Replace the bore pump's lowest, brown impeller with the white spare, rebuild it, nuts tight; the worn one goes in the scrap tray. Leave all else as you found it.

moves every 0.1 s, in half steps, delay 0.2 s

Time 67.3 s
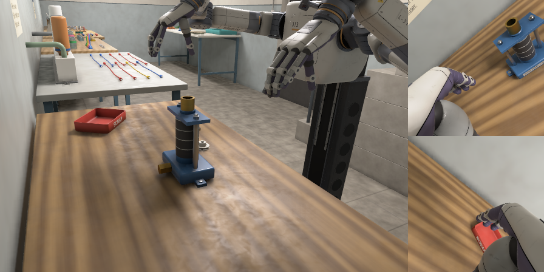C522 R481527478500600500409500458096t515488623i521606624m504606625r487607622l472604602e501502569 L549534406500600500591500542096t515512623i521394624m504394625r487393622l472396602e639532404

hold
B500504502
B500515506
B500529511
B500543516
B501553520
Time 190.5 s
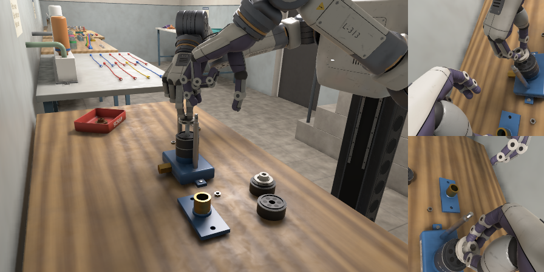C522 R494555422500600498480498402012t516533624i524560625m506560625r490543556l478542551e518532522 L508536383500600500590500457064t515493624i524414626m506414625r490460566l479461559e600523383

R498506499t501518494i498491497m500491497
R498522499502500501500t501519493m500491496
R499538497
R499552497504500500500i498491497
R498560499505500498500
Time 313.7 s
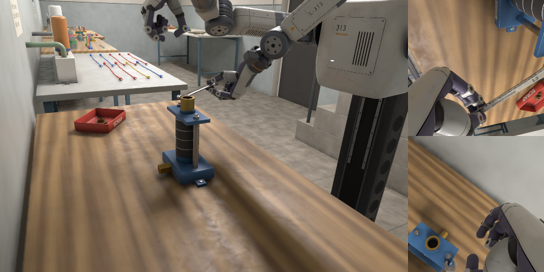C522 R483515434529596494419521445014t517526607i517567608m506543574r490541566l478539559e516503519 L508547464416513553486401503000t515460623i523448626m507448624r490457556l478458550e597460411

hold
hold
hold
hold
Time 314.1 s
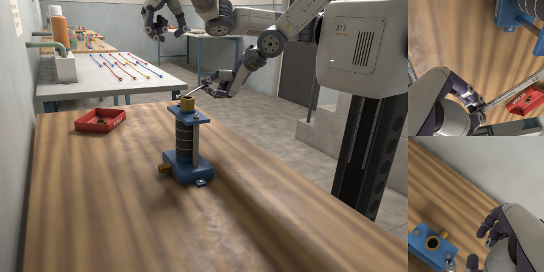C522 R483515434529596494419521445014t517526607i517567608m506543574r490541566l478539559e516503519 L505547465412513545486401501000t515460623i523448626m507448624r490457556l478458550e596457420

hold
L502510501497498501500t505463478
L502520501499496502500
L501526503
L499524502500496500500t505464479m498517490
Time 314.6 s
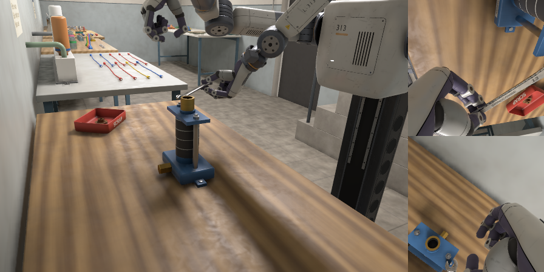C522 R483515434529596494419521445014t517526607i517567608m506543574r490541566l478539559e516503519 L505548465412513545486401502000t515460623i523448626m507448624r490457556l478458550e595457421

L497514501
hold
hold
hold
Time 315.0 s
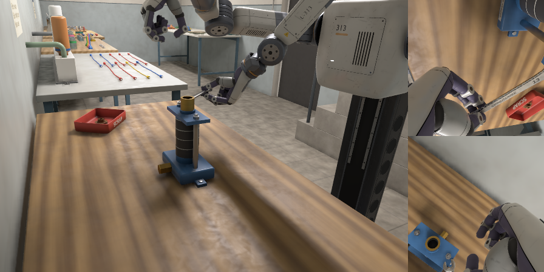C522 R483515434529596494419521445014t517526607i517567608m506543574r490541566l478539559e516503519 L505552465411513543486401501000t514460623i523448626m506447624r490457556l478458550e593459424

hold
L499500497e501506483
L499500493500502500500e500508474
L498500490
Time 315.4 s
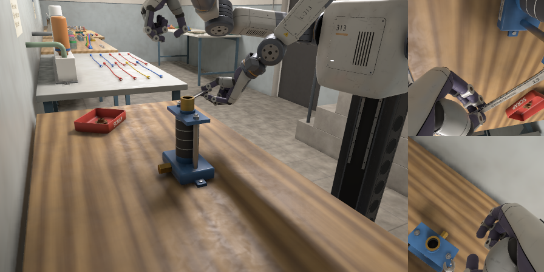C522 R483515434529596494419521445014t517526607i517567608m506543574r490541566l478539559e516503519 L505552465411513543486401502000t514460623i523448626m506447624r490457556l478458550e593459425

L498500490t505465480i494523487m499517490
L496500494
L493498495
L493498497
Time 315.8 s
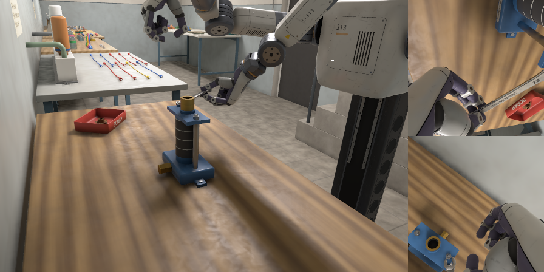C522 R483515434529596494419521445014t517526607i517567608m506543574r490541566l478539559e516503519 L505552464411513544486401501000t514460623i524448626m506448624r490457556l478458550e593460421

L494500498500502500500
L498500495
L501500492
L507500490500502500500
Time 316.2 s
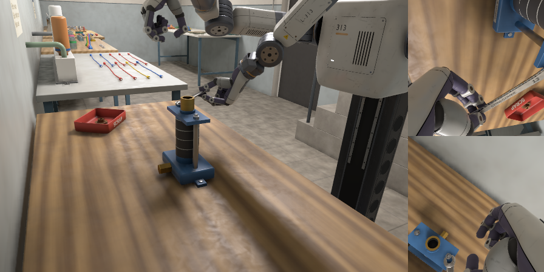C522 R483515434529596494419521445014t517526607i517567608m506543574r490541566l478539559e516503519 L504552463411513544486401502000t514460623i524448625m506448624r490457556l478458550e593461420

L507500490
L503500488500502500500
L499500487500502500500
hold
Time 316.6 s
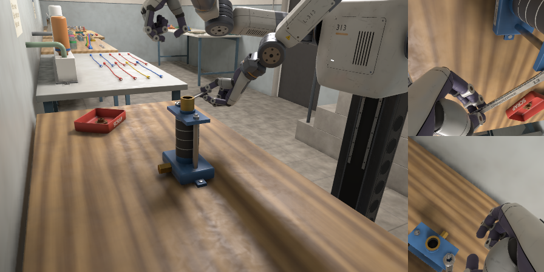C522 R483515434529596494419521445014t517526607i517567608m506543574r490541566l478539559e516503519 L505552462412513546486401502000t514460623i524448625m506448624r490457556l478458550e593461417

L496498489
hold
hold
L496498498
L499498508
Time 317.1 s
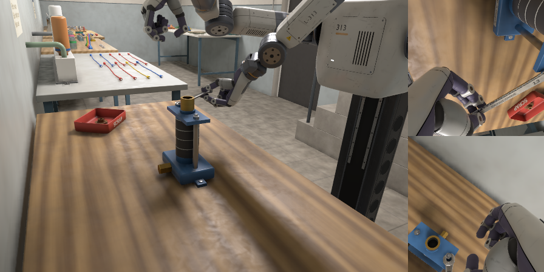C522 R483515435529596494419521445014t517526607i517567608m506543574r490541566l478539559e516503519 L505552461413514547486401502000t513461623i524448625m506448624r490457556l478458550e594462415

L502500516
L504500521
L504498517
hold
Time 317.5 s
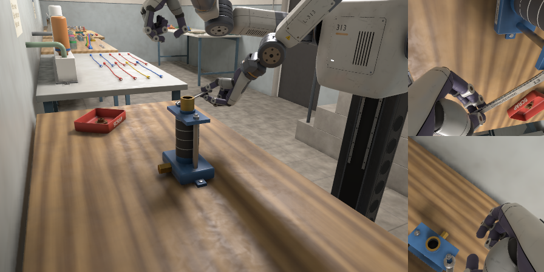C522 R483515434529596494419521445014t517526607i517567608m506543574r490541566l478539559e516503519 L505552463412513546486401502000t514461623i524448625m506448624r490457556l478458550e594461417

L502500501
hold
hold
L498500499503500497500t506465481i494522488
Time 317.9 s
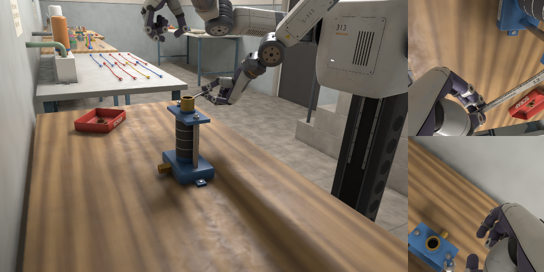C522 R483515434529596494419521445014t517526607i517567608m506543574r490541566l478539559e516503519 L506552465412513546486401502000t514461623i524448625m506448624r490457556l478458550e593461419

L497500497504498495500t506466482m499516491
L496500494i494522489
L497500492501500498500t505467482i494521489
L496498494t505467483
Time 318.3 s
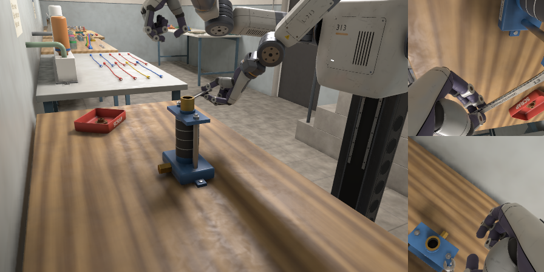C522 R483515434529596494419521445014t517526607i517567608m506543574r490541566l478539559e516503519 L505552464412514546484401500000t514461623i524449625m506447625r490457556l478458550e593461417

L496498494
hold
L499500497
L500500496m499515492
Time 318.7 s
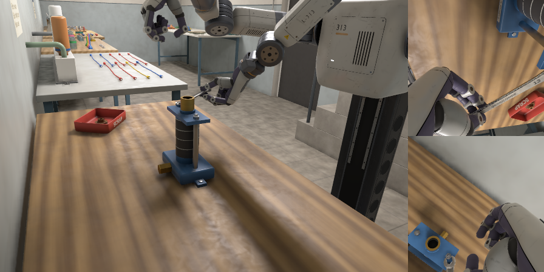C522 R483515434529596494419521445014t517526607i517567608m506543574r490541566l478539559e516503519 L504552463412514546483401499000t514461624i524449625m505448625r490457556l478458550e593462416

L501500494
L501500492
L502500490500502500500i494520490m497516491
L500500489
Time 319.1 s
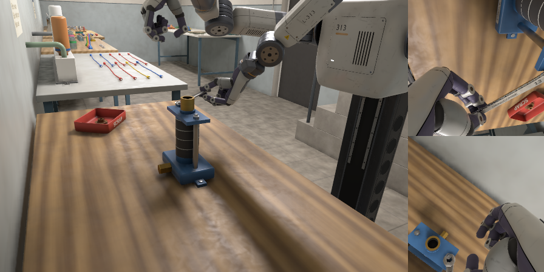C522 R483515434529596494419521445014t517526607i517567608m506543574r490541566l478539559e516503519 L504552462412514546483401499000t515461624i524449625m508448625r490457556l478458550e594462415

L499500491500502500500
L500500496
hold
hold
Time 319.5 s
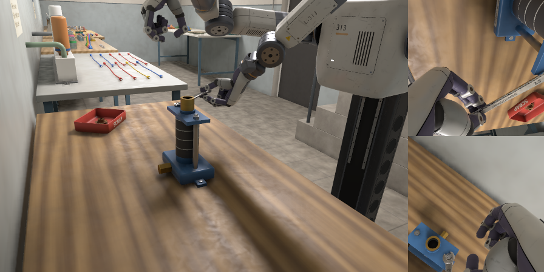C522 R483515434529596494419521445014t517526607i517567608m506543574r490541566l478539559e516503519 L505552460413515547483401500000t514461624i523449626m507448625r490457556l478458550e594463412

L508498492500510500500
L516498487500520500500
L525500478500530500500
L529500473500534500500
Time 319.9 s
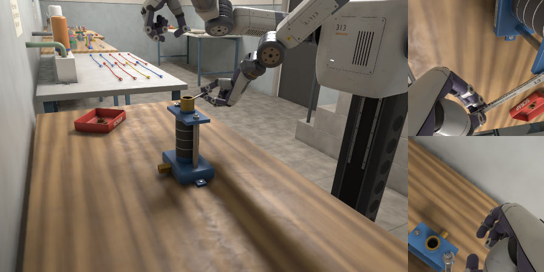C522 R483515435529596494419521445014t517526607i517567608m506543574r490541566l478539559e516503519 L505552460415515551483401500000t514461624i523449626m507448625r490457556l478458550e595464410

L529500469500538500500e541582389
L528498466500538500500e542594398
L526500461500538500500e541592415
L524500460499538502500
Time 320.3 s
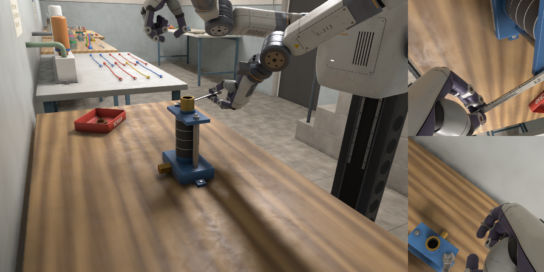C522 R483515434529596494419521445014t517526607i517567608m506543574r490541566l478539559e516503519 L511552455429515569484401504000t515461624i523449626m507448625r490457556l478458550e601475391

L519500460501538503500e527580453
L516500459502540501500e520580465
L512502457500538500500
L511500455500538500500
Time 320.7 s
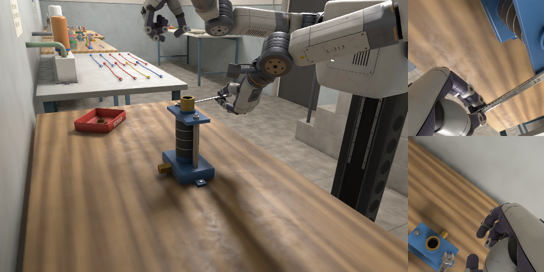C522 R483515434529596494419521445014t517526607i517567608m506543574r490541566l478539559e516503519 L516552448450514585486401508000t514461624i523449626m507448625r490457556l478458550e608492377

L508500456500538500500
L504500456500538500500
L501500457500538500500
L498500454500538500500e471534522
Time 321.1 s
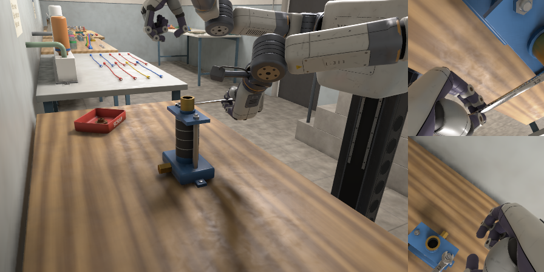C522 R483515434529596494419521445014t517526607i517567608m506543574r490541566l478539559e516503519 L520552440474514595488401512000t514461624i523449626m507448625r490457556l478458550e608503375

L496500455500538500500t506467483m498516490
L493500456500536500500
L492500464499530502500
L494500473499522502500
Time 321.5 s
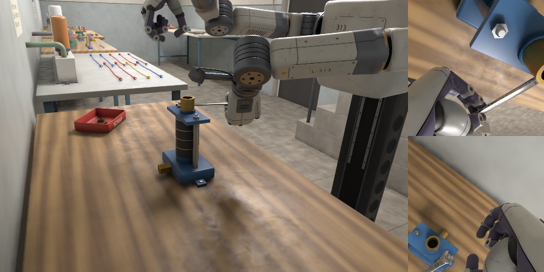C522 R483515434529596494419521445014t517526607i517567608m506543574r490541566l478539559e516503519 L521552432500514599492401514000t514461624i523449626m506448625r490457556l478458550e602509379

L496500483m499515491
hold
L500500500500494500500
L499498506500490500500m497517490
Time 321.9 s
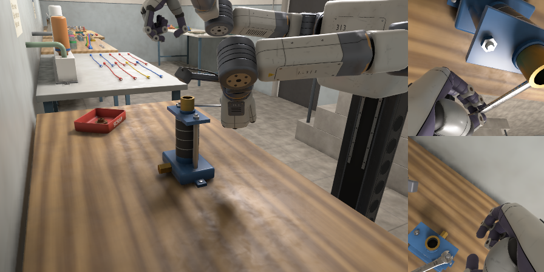C522 R483515435529596494419521445014t517526607i517567608m506543574r490541566l478539559e516503519 L520552428513514598494401515000t515461624i523449626m507448625r490457556l478458550e596511385

L499498506
L498498504498496499500
hold
L499498502
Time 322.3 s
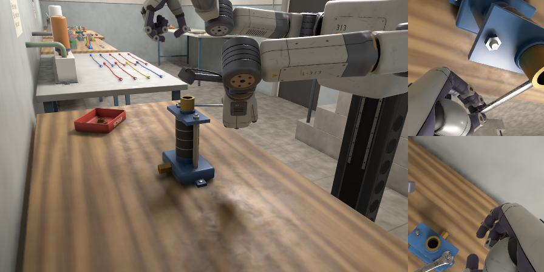C522 R483515434529596494419521445014t517526607i517567608m506543574r490541566l478539559e516503519 L520552429509514599494401514000t515461624i523449626m507448625r490457556l478458550e598511383

hold
L499500502500496500500
L501500507500492500500
L501500509500492500500
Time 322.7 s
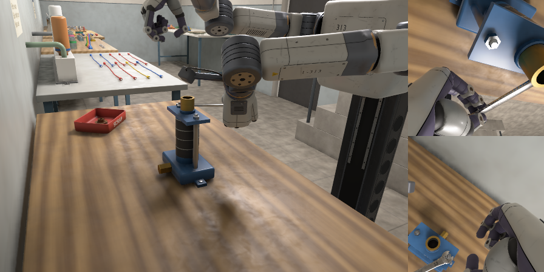C522 R483515434529596494419521445014t517526607i517567608m506543574r490541566l478539559e516503519 L520552429508514599493401515000t515461624i523449625m507448625r490457556l478458550e598510383

hold
L505500504500498500500
L514498504
L520498504
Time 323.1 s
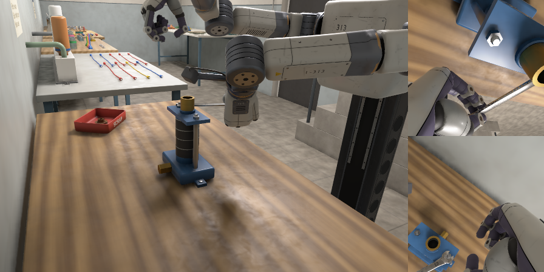C522 R483515434529596494419521445014t517526607i517567608m506543574r490541566l478539559e516503519 L520552430504514599493401515000t515461624i523449625m507448625r490457556l478458550e600510382

L523498503
L518500503
L510500502
L503498508500494500500
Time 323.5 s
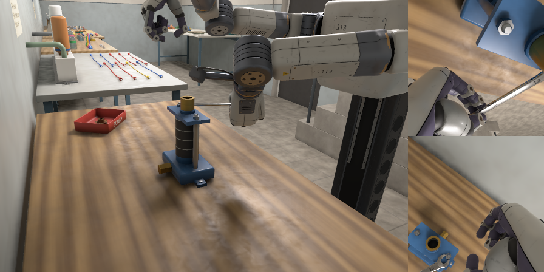C522 R483515434529596494419521445014t517526607i517567608m506543574r490541566l478539559e516503519 L524552431504514599493401515000t515461624i523449625m507448625r490457556l478458550e603510379

Re500500500 L502498520500484500500e517488486
L502498536500474500500
L503498545500464500500
L498498551500460500500
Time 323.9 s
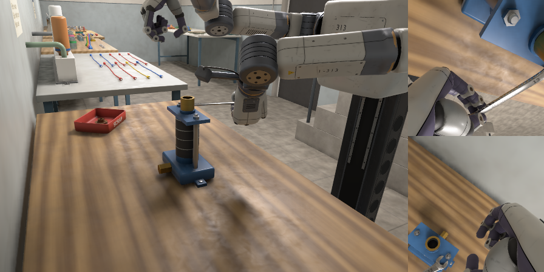C522 R483515434529596494419521445014t517526607i517567608m506543574r490541566l478539559e516503519 L525552434497514599492401514000t515461624i523449626m507448625r490457556l478458550e605509376

L495498552500458500500
L490500552500458500500
L487500551500458500500e504460502
L482500551500456500500e490450513
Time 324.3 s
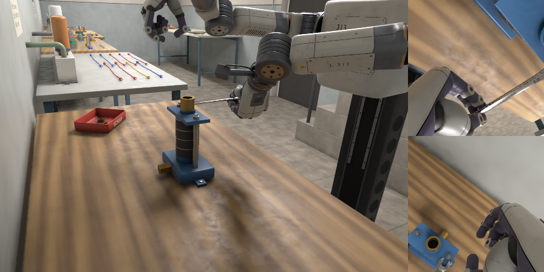C522 R483515434529596494419521445014t517526607i517567608m506543574r490541566l478539559e516503519 L523551444470515594488401511000t515461624i523449626m507448625r490457556l478458550e611506373

L479498550500456500500e481436524
L475500548500458500500e470426539
L471500546501458498500e458406562
L469500546501458498500e449382593
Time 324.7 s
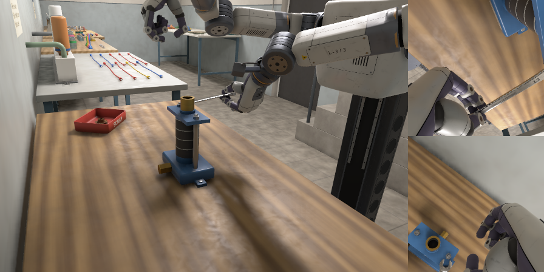C522 R483515434529596494419521445014t517526607i517567608m506543574r490541566l478539559e516503519 L518551453444514582486401508000t515461624i523449626m507448625r490457556l478458550e609497375

L467498542500458500500e447368627
L468498534500462500500e454384637
L472498525500468500500
L479498513500478500500
